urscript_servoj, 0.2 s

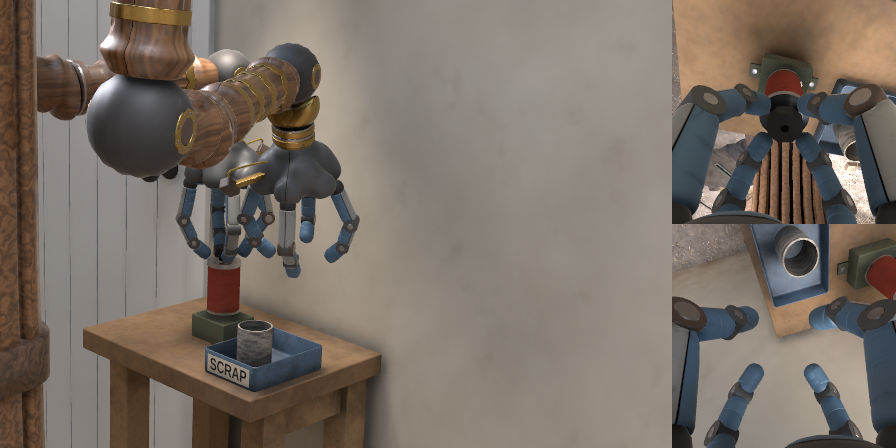R joints -1 -11 -18 108 -2 -80 -9, 510 -65 1008, 28 12 -95, 84 44 31, 74, tips 0 -47 179, 46 0 178, 0 46 179, -46 0 179. L joints -6 6 -6 86 1 -92 155, 572 142 957, 0 -1 -100, 80 -59 0, 44, tips 0 32 179, 32 0 179, 0 -32 179, -32 0 178. Torso joints 733. Camera -745 -1060 1450, 78 58 -24, 61 -79 5
servoj([-0.0181, -0.1919, -0.3088, 1.8891, -0.0331, -1.3908, -0.1656]) # right
rq_move(159) # right
set_thumb([0.000, -0.047, 0.179]) # right
set_index([0.046, 0.000, 0.178]) # right
set_middle([0.000, 0.046, 0.179]) # right
set_ring([-0.046, 0.000, 0.179]) # right
servoj([-0.1080, 0.0981, -0.0979, 1.5048, 0.0159, -1.5978, 2.7118]) # left
rq_move(198) # left
set_thumb([0.000, 0.032, 0.179]) # left
set_index([0.032, 0.000, 0.179]) # left
set_middle([0.000, -0.032, 0.179]) # left
set_ring([-0.032, 0.000, 0.178]) # left
set_torso([0.733])

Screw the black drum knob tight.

servoj([-0.1085, 0.0997, -0.0991, 1.5037, 0.0162, -1.5986, 2.7069]) # left
rq_move(211) # left
set_thumb([0.000, 0.026, 0.179]) # left
set_index([0.027, 0.000, 0.179]) # left
set_middle([0.000, -0.026, 0.179]) # left
set_ring([-0.028, 0.000, 0.178]) # left
